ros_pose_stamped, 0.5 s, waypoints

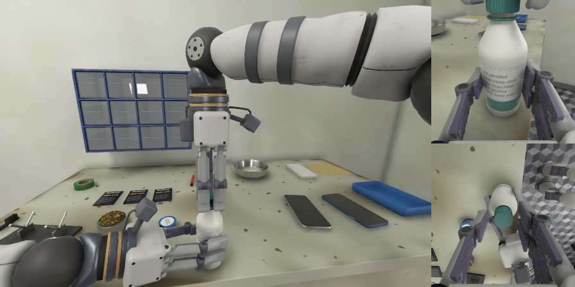R 433 -36 147, 0 0 -100, -100 -3 0, 42. L 433 -35 51, 33 -92 -21, -94 -34 0, 48. Camera 148 -11 306, 97 -12 -23, -12 -99 0
right_pose: {position: {x: 0.4334, y: -0.0360, z: 0.1469}, orientation: {x: -0.718, y: 0.696, z: 0.000, w: 0.002}}
right_gripper: {position: 0.0418}
left_pose: {position: {x: 0.4333, y: -0.0353, z: 0.0506}, orientation: {x: 0.638, y: -0.446, z: 0.514, w: 0.361}}
left_gripper: {position: 0.0477}

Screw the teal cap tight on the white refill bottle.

right_pose: {position: {x: 0.4334, y: -0.0360, z: 0.1473}, orientation: {x: -0.811, y: 0.585, z: -0.001, w: 0.002}}
left_pose: {position: {x: 0.4333, y: -0.0354, z: 0.0507}, orientation: {x: 0.638, y: -0.445, z: 0.514, w: 0.361}}
left_gripper: {position: 0.0381}
